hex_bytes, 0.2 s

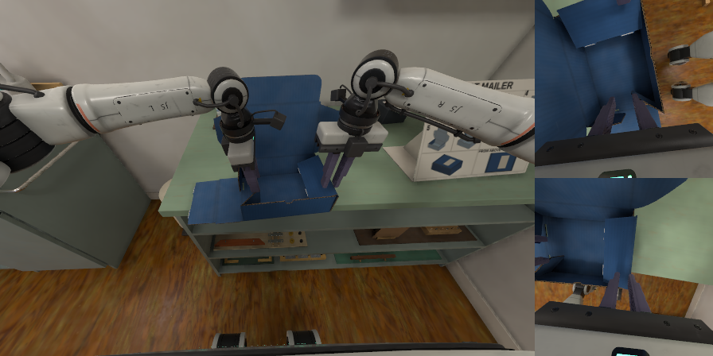R 169 356 318, -2 100 0, 100 2 6, 20. L -35 378 340, 13 99 7, 3 7 -100, 39. Base. Head -2 47. Camera 453, 0 73 68, 100 0 0

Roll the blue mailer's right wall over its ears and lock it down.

7E27F185682680776B8FA800800800800800800B18800800800800800
